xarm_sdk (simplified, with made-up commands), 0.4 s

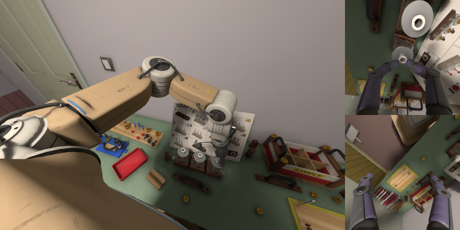R 282 -316 355, 0 0 -100, 50 87 0, 126, tips 0 -74 146, 0 74 147. L 418 39 126, 15 -19 -97, 77 64 0, 15, tips 0 16 146, 0 -16 147. Base. Head 38 42. Camera 90 49 623, 59 45 -67, 61 -79 0
right.set_servo_cartesian([282.4, -316.0, 355.4, -179.9, 0.1, 150.0])
right.set_gripper_position(850)
right.move_thumb(0.0, -74.4, 146.1)
right.move_index(0.0, 73.7, 146.7)
left.set_servo_cartesian([418.5, 38.9, 125.5, 180.0, 13.9, 129.5])
left.set_gripper_position(104)
left.move_thumb(0.0, 16.4, 145.9)
left.move_index(0.0, -15.7, 146.8)
base.move(0.0, 0.0, 0.0)
head.move(37.6, 42.1)

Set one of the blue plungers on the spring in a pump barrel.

right.set_servo_cartesian([282.4, -316.1, 355.4, -179.9, 0.0, 150.0])
right.move_index(0.0, 73.6, 146.8)
left.set_servo_cartesian([418.4, 40.2, 146.9, 180.0, 13.9, 129.5])
left.move_thumb(0.0, 16.7, 145.8)
left.move_index(0.0, -15.5, 146.7)
